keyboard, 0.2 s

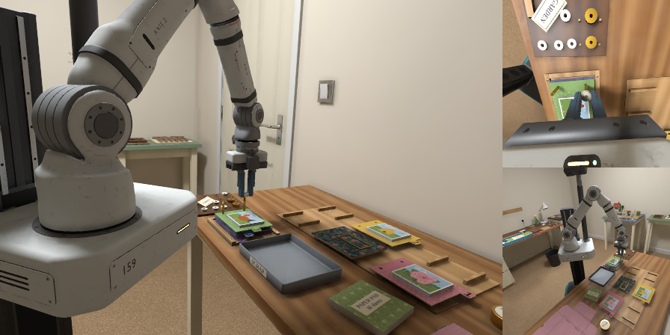R -4 275 905, 1 100 0, 88 -1 48, 18. Base. Camera 363, 1 22 98, 100 -4 0

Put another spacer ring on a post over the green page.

> a1 f4 w1 x6
